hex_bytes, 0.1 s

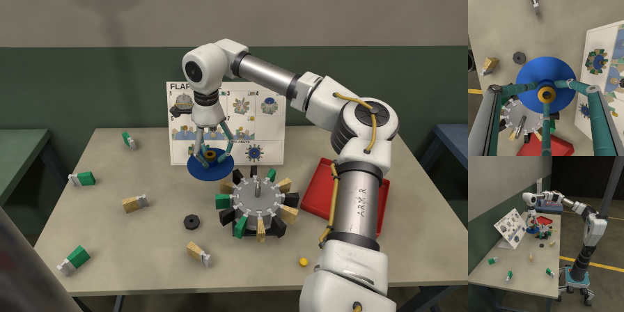R -62 577 581, 0 100 -1, 47 1 88, 36, tips 0 -23 198, 23 12 199, -20 13 199. Base. Camera 752, 1 69 72, 100 -1 0

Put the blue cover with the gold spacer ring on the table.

8AF8028B0800800800E24800800800800800800800800800800800800
